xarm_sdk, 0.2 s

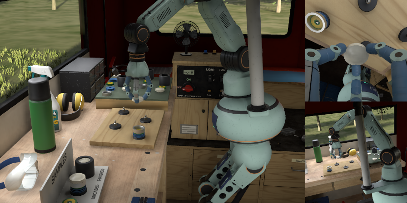R 388 329 145, 1 -1 -100, 3 -100 1, 40, tips 0 -28 146, 24 14 146, -24 14 146. Base. Camera 184 1693 609, 10 -94 -33, -99 -11 0
arm.set_servo_cartesian([388.0, 329.0, 144.9, 179.3, -0.3, 2.0])
arm.set_gripper_position(237)
arm.move_thumb(0.0, -27.8, 146.2)
arm.move_index(23.6, 14.1, 146.1)
arm.move_middle(-24.5, 14.1, 146.1)
base.move(0.0, 0.0, 0.0)

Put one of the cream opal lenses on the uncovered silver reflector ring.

arm.set_servo_cartesian([378.5, 381.3, 135.9, 179.7, -0.3, 2.0])
arm.set_gripper_position(148)
arm.move_thumb(0.0, -20.3, 144.0)
arm.move_index(13.8, 8.6, 142.9)
arm.move_middle(-14.0, 8.5, 142.3)
base.move(-0.1, 0.2, 0.0)
